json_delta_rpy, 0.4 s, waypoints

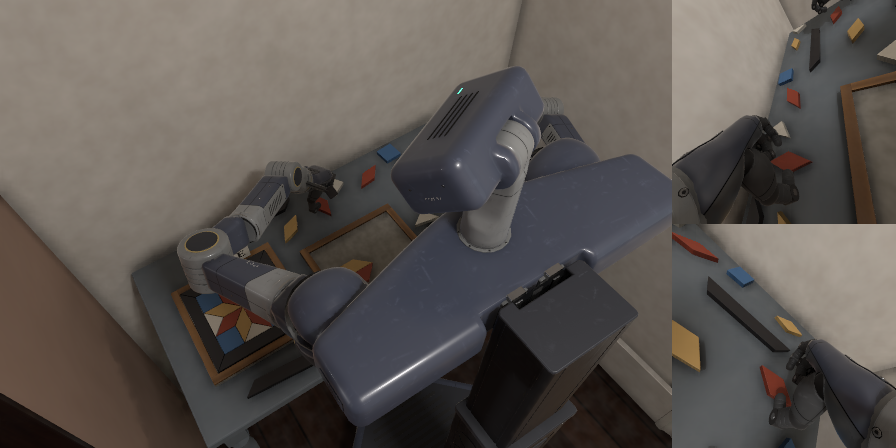R 473 -486 31, 0 0 -100, 99 13 0, 23, tips 16 20 107, 16 74 108, 6 43 74, -10 40 66, -21 39 60. L 572 -18 42, -1 0 -100, -52 85 1, 24, tips 16 -20 107, 16 -74 108, 6 -44 74, -10 -41 66, -22 -40 59. Base. Camera -238 335 1133, 54 -25 -81, -52 -85 -8

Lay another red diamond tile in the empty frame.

{"right": {"position": {"x": 0.0, "y": 0.2, "z": 0.1}, "grip": 0.25, "thumb": {"thumb_x": 0.0, "thumb_y": -0.1, "thumb_z": 0.0}, "index": {"index_x": -0.1, "index_y": 0.1, "index_z": 0.0}, "middle": {"middle_x": 0.0, "middle_y": 0.0, "middle_z": 0.1}, "ring": {"ring_x": -0.1, "ring_y": 0.0, "ring_z": 0.1}, "little": {"little_x": 0.3, "little_y": 0.0, "little_z": 0.1}}, "left": {"position": {"x": 14.7, "y": -2.6, "z": -12.3}, "rotation": {"roll": -0.5, "pitch": -0.3, "yaw": -4.4}, "thumb": {"thumb_x": 0.0, "thumb_y": -0.1, "thumb_z": 0.0}, "index": {"index_x": -0.4, "index_y": -0.1, "index_z": 0.0}, "middle": {"middle_x": 0.0, "middle_y": -0.2, "middle_z": -0.3}, "ring": {"ring_x": 0.0, "ring_y": -0.1, "ring_z": -0.4}, "little": {"little_x": 0.2, "little_y": 0.0, "little_z": 0.0}}, "base": {"forward": -0.2, "left": 0.0, "turn_left": 0.0}}
